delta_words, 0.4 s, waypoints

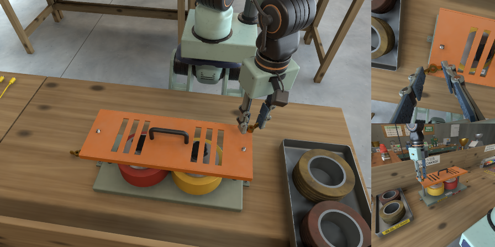R 168 498 410, 1 100 0, -95 1 -31, 38. Base. Camera 729, 1 77 63, 100 -1 0

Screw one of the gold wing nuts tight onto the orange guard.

R left 22 up 1 near 33 ccw 1 tipleft 1 close 10 B500500500
